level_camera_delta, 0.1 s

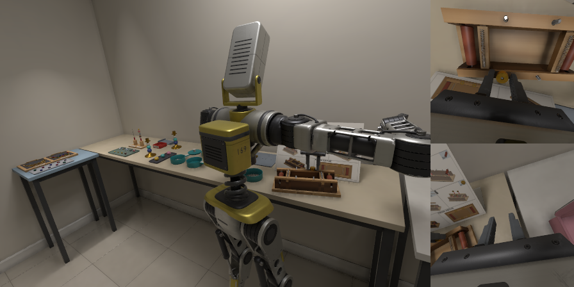R 650 374 812, 45 70 55, 78 0 -63, 29. L 434 501 1011, 0 100 0, -86 0 51, 33. Base. Camera 592, -3 31 95, 99 11 0

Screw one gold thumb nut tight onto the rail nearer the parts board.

R500500500 L500500500500474500481 B500500500
